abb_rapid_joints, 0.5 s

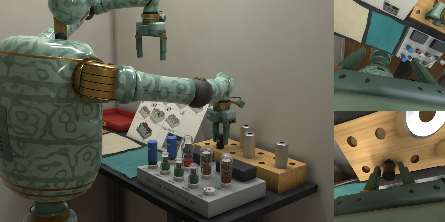R joints 86 16 -83 51 111 -103 68, 623 -155 103, 1 0 -100, -1 -100 0, 42. L joints 135 15 -99 85 164 -116 116, 443 34 414, 0 0 -100, 14 -99 0, 110. Torso joints 319. Base. Camera -570 -1339 624, 60 76 -24, 78 -62 0
T_ROB_R: MoveAbsJ [86.1,15.7,-83.4,51.3,111.1,-102.8,68.3], vmax, fine, tool0;
T_ROB_R: g_MoveTo 42.4;
T_ROB_L: MoveAbsJ [135.3,14.8,-99.0,85.1,164.1,-115.6,115.6], vmax, fine, tool0;
T_ROB_L: g_MoveTo 110.0;
Set_torso [319.0];
Set_base [0.0,0.0,0.0];

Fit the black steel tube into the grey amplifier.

T_ROB_R: MoveAbsJ [86.1,15.5,-83.3,51.0,111.1,-102.9,68.2], vmax, fine, tool0;
T_ROB_R: g_MoveTo 26.1;
Set_base [-0.1,0.0,0.0];
